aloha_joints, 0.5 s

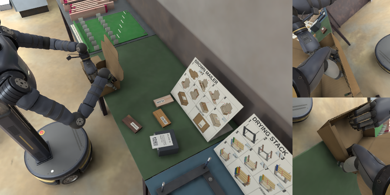R joints 34 21 -35 94 43 -84 -73, 565 -117 828, 46 -25 -85, -14 93 -35, 4, tips 17 42 123, 20 63 124, 3 59 125, -13 59 122, -27 60 109. L joints 40 31 -54 102 72 -70 -38, 449 42 830, 0 0 -100, -2 100 0, 37, tips 15 -21 125, 21 -72 126, 4 -73 125, -12 -73 122, -27 -75 109. Torso joints 698. Base. Camera 301 -1047 1933, 29 54 -79, 88 -48 0
[0.691, 0.546, -0.944, 1.774, 1.255, -1.230, -0.667, 0.38, 0.015, -0.021, 0.125, 0.021, -0.072, 0.126, 0.004, -0.073, 0.125, -0.012, -0.073, 0.122, -0.027, -0.075, 0.109, 0.593, 0.358, -0.618, 1.634, 0.759, -1.457, -1.275, 0.04, 0.017, 0.042, 0.123, 0.020, 0.063, 0.124, 0.003, 0.059, 0.125, -0.013, 0.059, 0.122, -0.027, 0.060, 0.109, 0.698, 0.000, 0.000, 0.000]

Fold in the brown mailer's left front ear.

[0.648, 0.494, -0.995, 1.892, 1.001, -1.184, -0.294, 0.37, 0.016, -0.022, 0.124, 0.021, -0.072, 0.126, 0.004, -0.073, 0.125, -0.012, -0.073, 0.122, -0.027, -0.075, 0.109, 0.596, 0.417, -0.621, 1.596, 0.877, -1.388, -1.539, 0.00, 0.019, 0.065, 0.112, 0.021, 0.050, 0.119, 0.004, 0.051, 0.122, -0.013, 0.059, 0.122, -0.027, 0.061, 0.109, 0.698, 0.000, 0.000, 0.000]
